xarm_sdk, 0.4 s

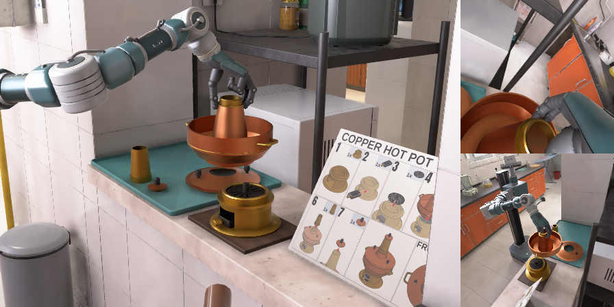R 642 -374 292, 0 0 -100, 97 -25 0, 56, tips 16 11 124, 25 82 125, 6 83 125, -10 43 56, -22 42 51. Base. Camera -86 -1619 629, 48 82 -31, 86 -50 0
arm.set_servo_cartesian([641.8, -374.3, 292.4, -180.0, 0.0, 75.7])
arm.set_gripper_position(500)
arm.move_thumb(16.3, 10.7, 124.4)
arm.move_index(25.0, 81.6, 125.2)
arm.move_middle(6.4, 82.8, 125.2)
arm.move_ring(-10.0, 43.0, 55.6)
arm.move_little(-21.7, 41.5, 50.5)
base.move(0.0, 0.0, 0.0)

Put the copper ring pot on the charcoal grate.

arm.set_servo_cartesian([631.0, -459.8, 284.3, -180.2, 0.2, 64.5])
arm.set_gripper_position(367)
arm.move_thumb(19.5, 52.8, 112.4)
arm.move_index(22.1, 59.0, 121.1)
arm.move_middle(6.1, 60.8, 119.1)
arm.move_ring(-10.1, 43.2, 55.4)
arm.move_little(-21.1, 40.8, 51.0)
